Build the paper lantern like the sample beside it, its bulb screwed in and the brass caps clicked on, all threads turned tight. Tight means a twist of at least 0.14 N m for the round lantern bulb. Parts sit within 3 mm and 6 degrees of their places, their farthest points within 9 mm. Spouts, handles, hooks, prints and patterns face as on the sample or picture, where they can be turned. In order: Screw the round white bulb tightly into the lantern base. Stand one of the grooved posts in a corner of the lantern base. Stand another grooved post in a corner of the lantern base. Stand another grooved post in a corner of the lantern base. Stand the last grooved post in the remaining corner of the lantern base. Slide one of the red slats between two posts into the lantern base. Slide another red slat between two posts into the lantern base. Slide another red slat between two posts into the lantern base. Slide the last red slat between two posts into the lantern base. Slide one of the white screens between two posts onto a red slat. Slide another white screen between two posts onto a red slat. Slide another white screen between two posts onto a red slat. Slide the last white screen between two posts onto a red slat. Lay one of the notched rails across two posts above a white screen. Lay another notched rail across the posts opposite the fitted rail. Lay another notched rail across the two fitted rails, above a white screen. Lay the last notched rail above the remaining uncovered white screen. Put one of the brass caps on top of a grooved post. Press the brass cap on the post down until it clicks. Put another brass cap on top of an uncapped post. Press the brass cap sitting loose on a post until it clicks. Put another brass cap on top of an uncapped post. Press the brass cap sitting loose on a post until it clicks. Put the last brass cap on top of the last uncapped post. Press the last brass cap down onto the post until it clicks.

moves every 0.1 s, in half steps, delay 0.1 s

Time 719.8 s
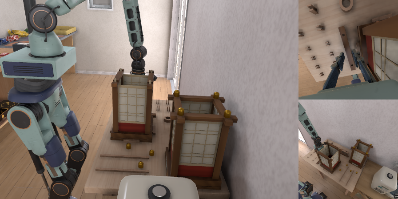C524 R491635526500600500499500400032e466481528

hold
R500518500
R500536500
R500540500
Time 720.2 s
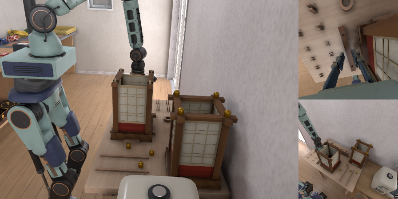C524 R491638526501600500499500400032e467482528

R500532500
R500518500
hold
hold
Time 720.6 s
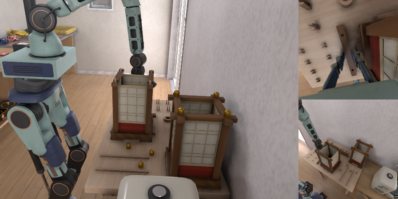C524 R491644526501600500499500400032e470488527

R500498500500500500477
hold
R500500500
hold
